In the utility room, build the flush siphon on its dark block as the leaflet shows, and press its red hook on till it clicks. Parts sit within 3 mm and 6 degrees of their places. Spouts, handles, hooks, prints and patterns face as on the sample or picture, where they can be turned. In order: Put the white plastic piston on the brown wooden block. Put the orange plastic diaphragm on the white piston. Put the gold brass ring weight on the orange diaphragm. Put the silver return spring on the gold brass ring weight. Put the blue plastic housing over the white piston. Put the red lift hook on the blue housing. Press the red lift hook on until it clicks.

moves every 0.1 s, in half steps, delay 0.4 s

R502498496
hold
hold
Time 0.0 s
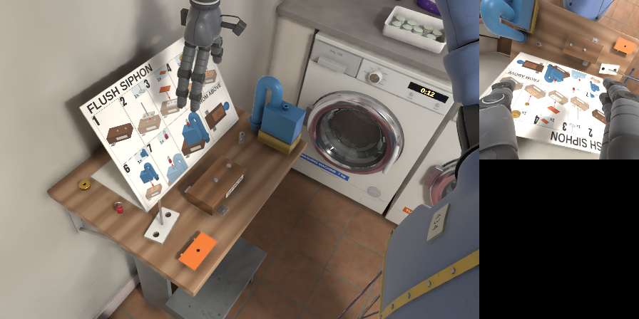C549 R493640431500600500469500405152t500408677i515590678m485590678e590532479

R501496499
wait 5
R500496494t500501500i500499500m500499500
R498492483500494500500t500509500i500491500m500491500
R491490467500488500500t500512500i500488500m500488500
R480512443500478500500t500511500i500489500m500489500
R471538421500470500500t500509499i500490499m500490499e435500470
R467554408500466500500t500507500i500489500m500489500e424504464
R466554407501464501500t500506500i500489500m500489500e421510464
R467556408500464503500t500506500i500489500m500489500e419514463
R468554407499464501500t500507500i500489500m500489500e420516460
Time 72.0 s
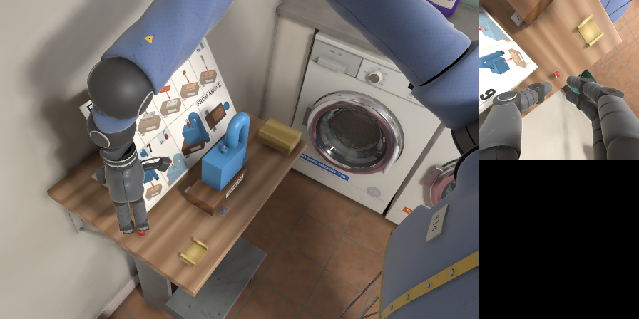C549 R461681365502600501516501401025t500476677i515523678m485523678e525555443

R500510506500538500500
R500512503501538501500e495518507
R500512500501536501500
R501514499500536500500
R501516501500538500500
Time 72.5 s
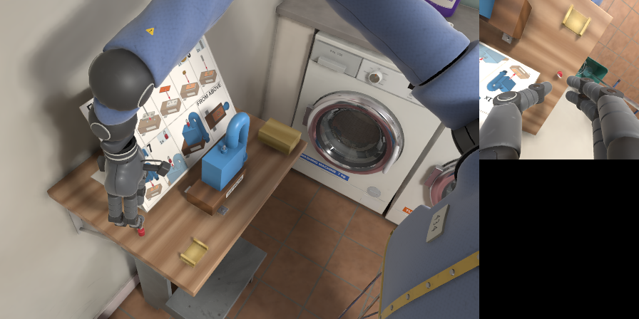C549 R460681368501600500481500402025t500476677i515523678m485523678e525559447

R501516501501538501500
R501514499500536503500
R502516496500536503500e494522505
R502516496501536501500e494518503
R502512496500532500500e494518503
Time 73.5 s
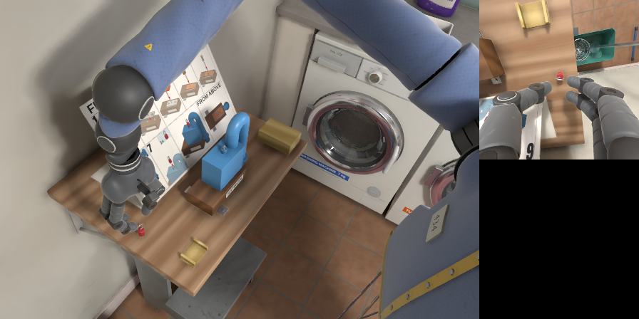C549 R460690369500600500424500435025t500476677i515523678m485523678e523569450

R501518499
R501540499501502501500
R501546499
R500536497500500500500
R500524497
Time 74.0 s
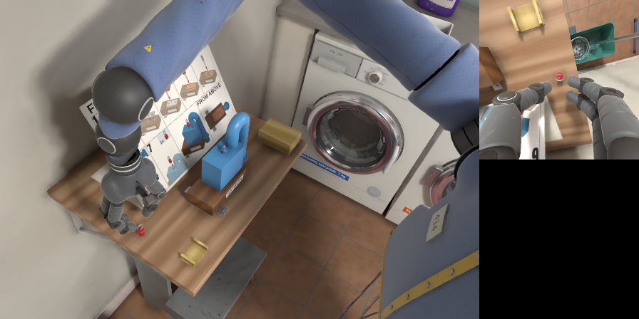C549 R460690369500600500421500439025t500476677i515523678m485523678e522570451

R502516496
R503508497
hold
hold
Rt500505500i500496500m500497500
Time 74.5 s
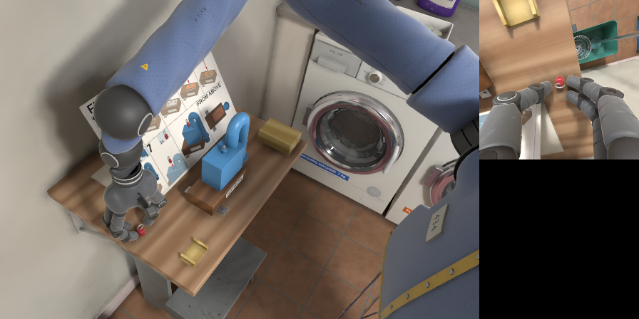C549 R460701369500600500421500439025t500476677i515523678m485523678e520577451

Rm500496500
Rt500505500i500496500
Rt500505500i500495500m500496500
Rt500505500m500496500
Rt500505500i500496500m500496500
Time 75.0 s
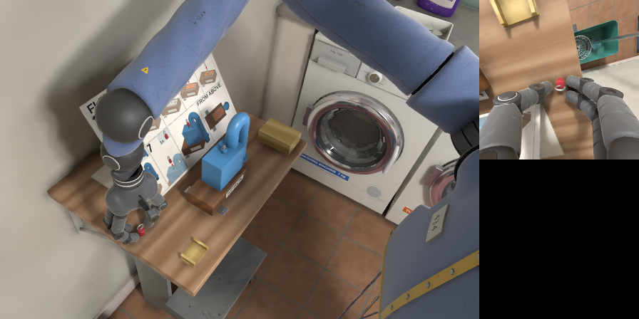C549 R460702369500600500421500439019t500479677i515520678m485522678e520577451

Rt500502500i500499500m500496500
Rt500500499i500501500m500496501
Rm500496501
Rm500495500
Rm500494499
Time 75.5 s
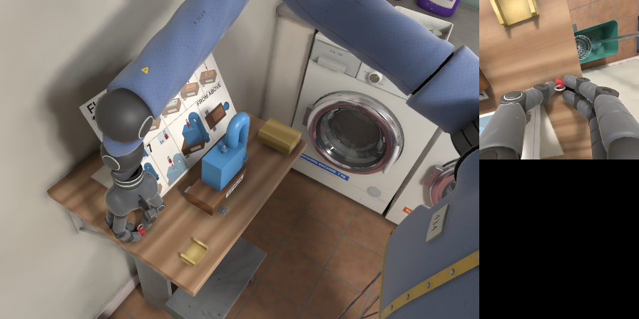C549 R460702369500600500421500439010t500484677i515517678m485516678e520577451

Ri500499499m500499499
Rt500503499i500497499m500498499
Rt500504499i500496499m500498499
Ri500496499
Ri500496499
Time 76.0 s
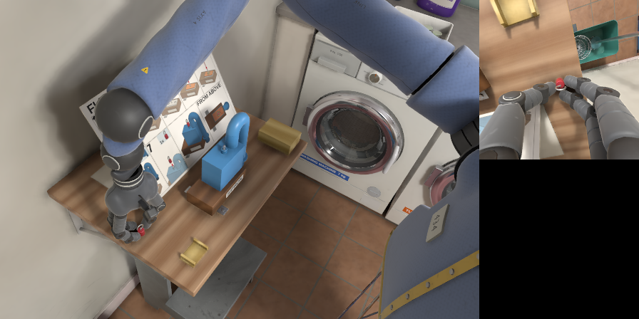C549 R460702369500600500421500439007t500484676i515518678m485510678e520577451

Rt500503499i500495499
Rm500499500
hold
hold
R500488497e501492499
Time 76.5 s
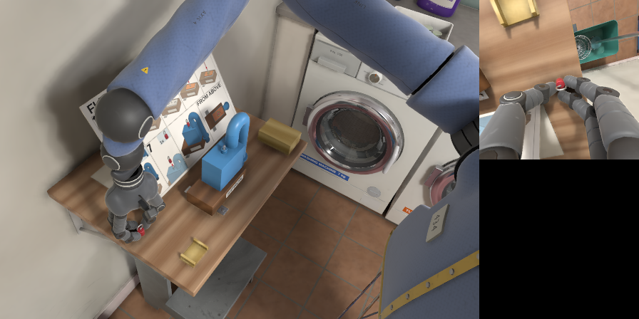C549 R460702369500600500421500439004t500485676i515517678m485508677e520577451

R500476497500496500500
R503460497500484500500
R506450500500472500500
R508444503500464500500
R510446505500462500500e520460504
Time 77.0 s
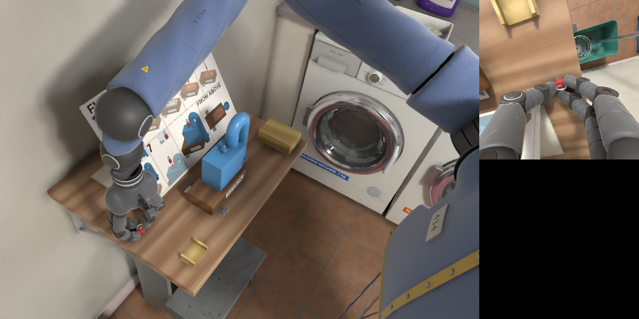C549 R460699369500600500421500438004t500485676i515517678m485507677e521575450

R512448508500462500500e522458504
R515450511500462500500
R521454514501462499500
R522456515501464499500
R526460517500464500500
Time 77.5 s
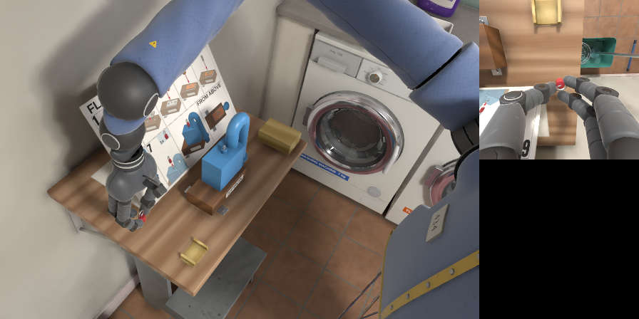C549 R462686370499600500444500417004t500485676i515517678m485507677e526564451

R529464520500464500500
R532468522500464497500e533474521
R533470524500462497500e536474521
R537472526500462500500e540480528
R541474530500464500500e543482531
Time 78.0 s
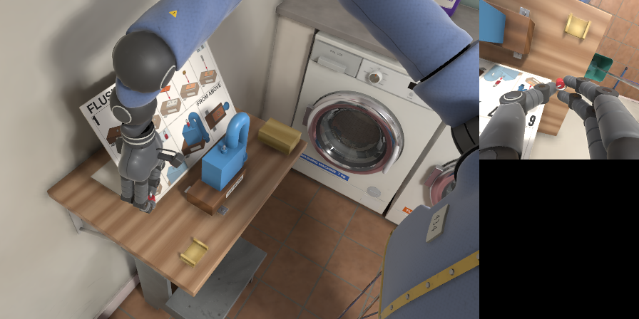C549 R468676376499600500476500403004t500485676i515517678m485507677e534556456

R544478533501464499500
R545480534501462499500
R547482533501464499500
R547480533500464500500
R548480534500462500500
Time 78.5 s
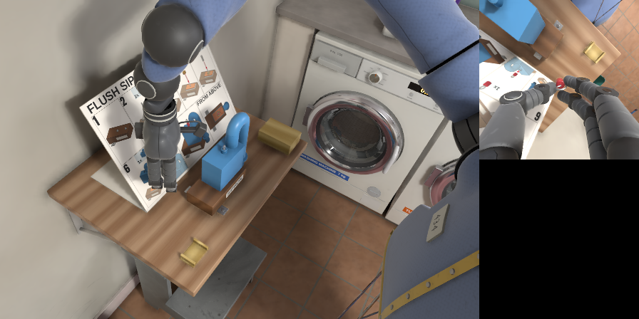C549 R478669384500600500511500401004t500485676i515517678m485507677e546549463

R547480536500462497500e552490533
R545480534500462497500e553490530
R545482532501464499500e553494530
R548482534500464500500e557496532
R547482533500464500500i500494498m500499500
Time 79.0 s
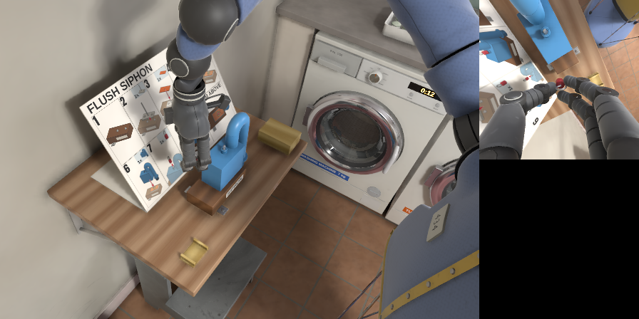C549 R490664394500600500544500410004t500485676i515517678m485507677e559546473

R539482527501470499500
R529488520501478499500
R515492511501488499500
hold
hold
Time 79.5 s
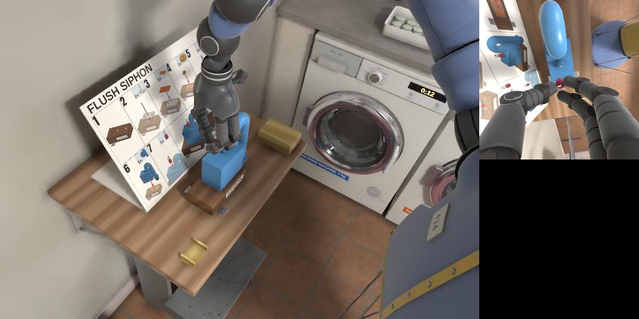C549 R502660403499600500571500429004t500485676i515516678m485507677e574545480

hold
R507510502
R513522505
R510526505
R504520502
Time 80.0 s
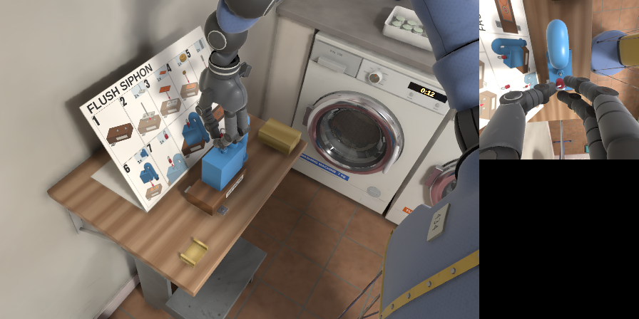C549 R504660405500600500574500433003t500485676i515516678m485507677e576545481

R501516499
R502514496
R502508496
hold
hold
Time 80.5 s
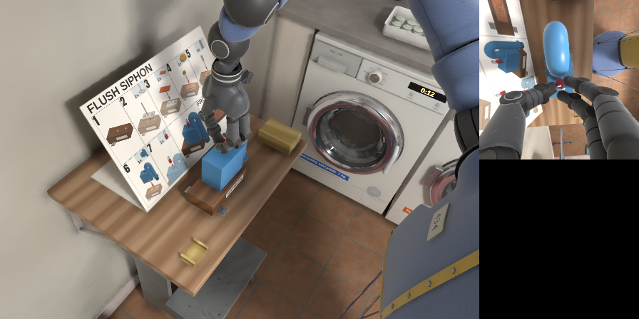C549 R505666407500600500574500433003t500485676i515516678m485507677e575548483

Rt500502500i500496499
Rt500501500i500499500
Rt500499500i500501500m500501500
Rt500498500i500502500m500503500
Rt500497499i500503499m500504500
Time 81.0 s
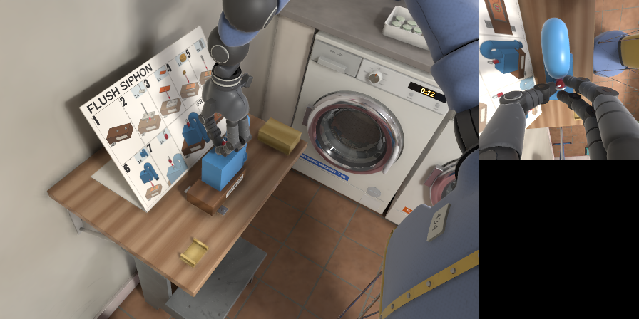C549 R505667406500600500574500433004t500485676i515516678m485507677e575549484

Rt500496499i500504499m500505500
Rt500493500i500507500m500513501
Ri500504500m500512501
Rm500510501
hold
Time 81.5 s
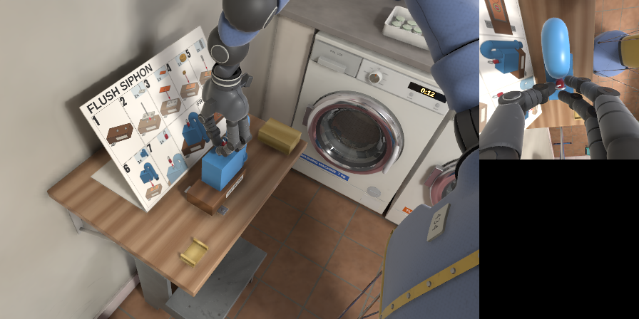C549 R505667406500600500574500433010t500482676i515519678m485510677e575549484

Rt500499500
Rm500501500
hold
hold
R502500496
Rt500503500i500496500m500496500
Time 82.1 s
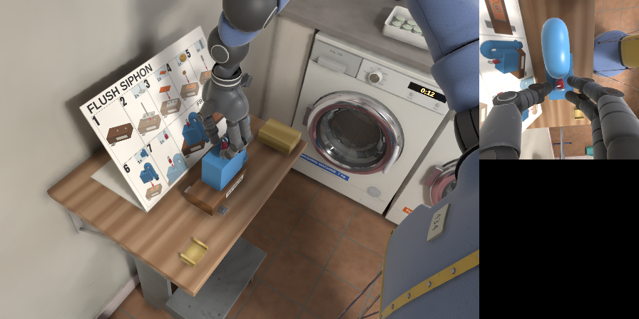C549 R505667406500600500574500433025t500476676i515523678m485523678e575549484

Rt500504500i500495500m500495500
Rm500495500
Rt500504500i500495500m500495500
Rt500504500i500495500m500495500
Ri500495500m500495500
Rt500504501i500495500m500495500
R500498497t500499501i500500499m500495500
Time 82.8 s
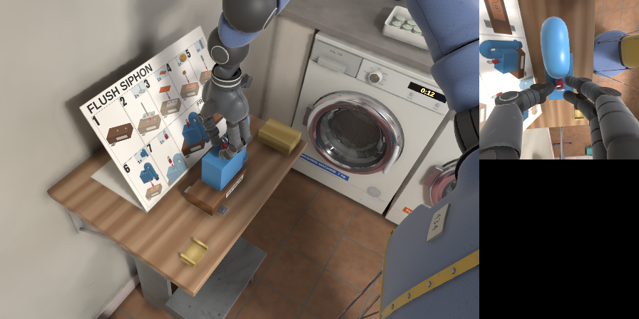C549 R505667406500600500574500433015t500480676i515518678m485518678e574549484

Rt500499500i500501500m500495500
Rt500502500i500498500m500498500
R502498496t500505498i500496499m500499499
Rt500507498i500494498m500498498
hold
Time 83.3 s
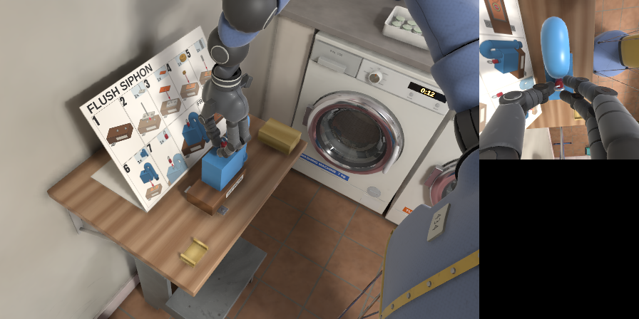C549 R505667406500600500574500433009t500482677i515516678m485510678e574549484

Ri500494498
R500496497500498500500
R502496496500490500500e506496500
R502498496500486500500
R502498496500490500500
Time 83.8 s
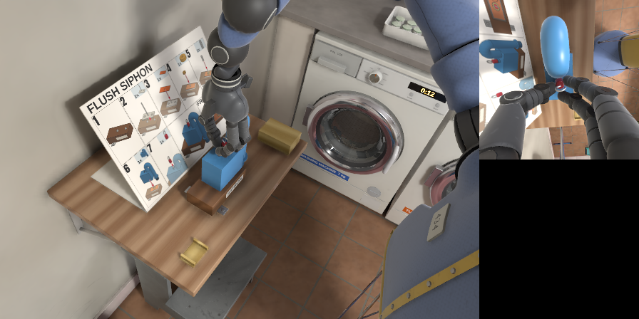C549 R505668406500600500574500433004t500485676i515516678m485508676e574549484

hold
R501498499500498500500
hold
hold
Rt500503499i500495498
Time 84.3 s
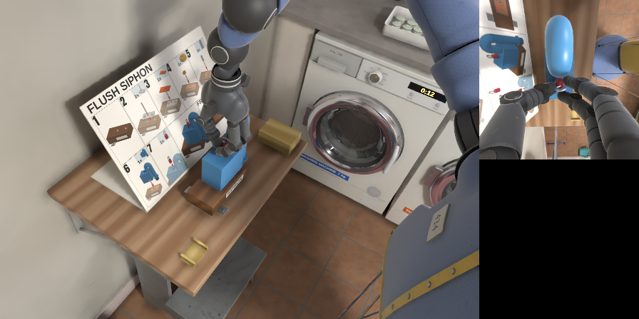C549 R505667406500600500579500439004t500485676i515516678m485508676e574548483

Rt500501500i500498500
Rt500499500i500501500m500501500
Rt500498500i500502500m500503500
Rt500497499i500503499m500504500
Rt500496499i500504499m500505500
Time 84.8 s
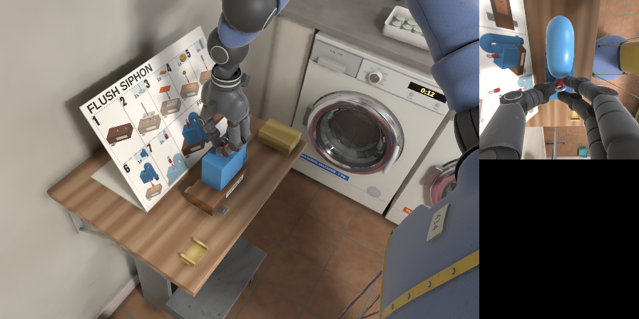C549 R505667406500600500579500439004t500485677i515516679m485508676e574548483

Rt500493500i500507500m500511501
Ri500505500m500511501
Rm500509501
Rm500505501
hold
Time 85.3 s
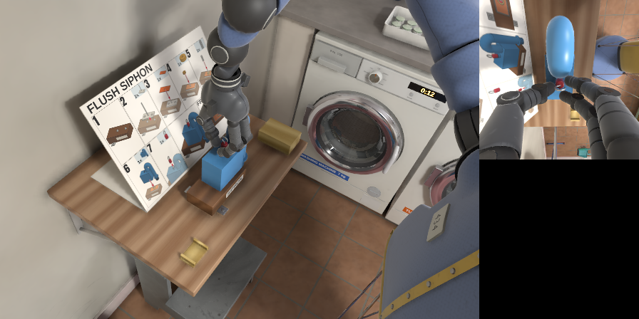C549 R505668406500600500579500439015t500480676i515521678m485513676e574548483

Ri500499500
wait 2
R502464496500498500500t500491500i500508500m500509500
R506436495500496500500t500483500i500517500m500517500
R529434484500494500500t500484500i500517500m500517500
R552456477500492500500m500511500e535478503
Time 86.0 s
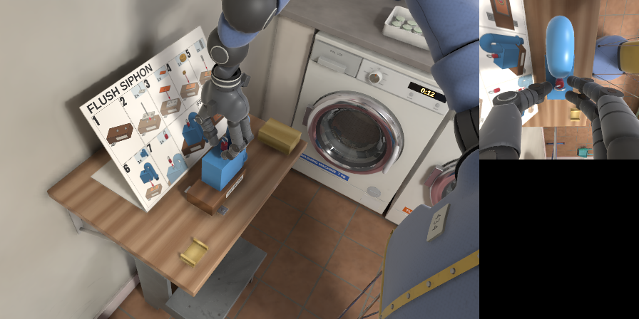C549 R505668406500600500579500439024t500476676i515523678m485522678e575548483

R552478477500492500500t500496500
R540494479500494500500
R520500487
hold
hold
